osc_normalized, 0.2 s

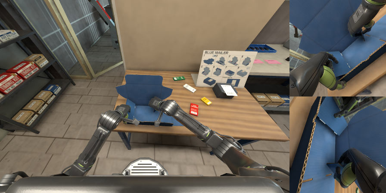R 484 -80 39, 37 -25 -89, 58 82 1, 0, tips 17 37 105, 19 51 108, 6 45 62, -11 43 56, -22 42 51. L 395 109 72, 9 0 -100, -98 16 -9, 43, tips 15 -6 124, 17 -86 126, 6 -44 71, -10 -40 63, -22 -39 57. Base. Head 0 50. Camera 97 -1 623, 64 0 -77, 0 -100 0

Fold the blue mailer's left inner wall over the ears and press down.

[0.001, 0.002, 0.000, 0.000, 0.000, 0.000, 1.00, 0.000, 0.000, 0.000, 0.000, 0.000, 0.000, 0.000, 0.000, 0.000, 0.000, 0.000, 0.000, 0.000, 0.000, 0.000, -0.005, 0.014, 0.036, -0.029, -0.150, -0.013, 0.01, 0.001, 0.007, 0.000, -0.003, -0.022, 0.001, 0.000, 0.000, 0.011, 0.000, 0.001, 0.009, -0.001, 0.000, 0.006, 0.000, 0.000, 0.000, 0.000, 0.000]
